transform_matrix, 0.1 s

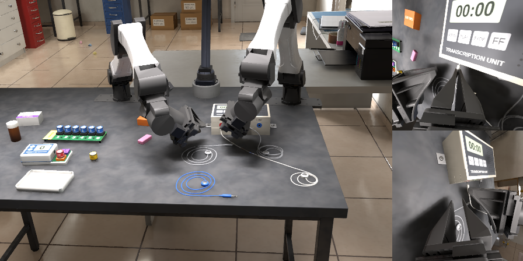R 373 35 47, -40 68 -62, -5 66 75, 20. L 352 99 41, -20 -58 -79, -4 81 -59, 5. Camera 1447 217 569, -88 -16 -44, -16 99 -4
right matrix: -0.917 -0.049 -0.396 0.373 -0.327 0.660 0.677 0.035 0.228 0.750 -0.621 0.047; gripper: 0.020
left matrix: -0.979 -0.043 -0.202 0.352 0.084 0.809 -0.582 0.099 0.188 -0.587 -0.788 0.041; gripper: 0.005

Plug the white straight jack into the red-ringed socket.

right matrix: -0.917 -0.047 -0.396 0.373 -0.326 0.660 0.677 0.035 0.230 0.750 -0.621 0.047
left matrix: -0.970 -0.064 -0.234 0.350 0.088 0.806 -0.586 0.098 0.226 -0.589 -0.776 0.040; gripper: 0.000
